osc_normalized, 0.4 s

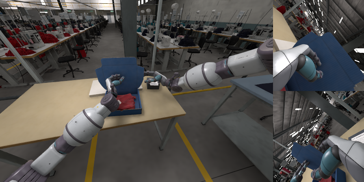R 820 -206 201, 1 100 -1, 100 -1 2, 81, tips 22 7 153, 30 109 155, 6 109 154. L 847 -16 209, 71 -71 0, -71 -71 0, 20, tips 21 -38 153, 30 -78 154, 5 -78 155. Base. Camera 222 -17 575, 76 -15 -63, -20 -98 0

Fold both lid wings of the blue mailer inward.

[-0.060, 0.032, 0.000, 0.000, 0.000, 0.000, -0.35, 0.000, 0.000, 0.000, 0.000, 0.000, 0.000, 0.000, 0.000, 0.000, 0.000, 0.000, 0.000, 0.000, 0.000, 0.000, 0.66, 0.000, 0.000, 0.000, 0.000, 0.000, 0.000, 0.000, 0.000, 0.000, 0.000, 0.000, 0.000]
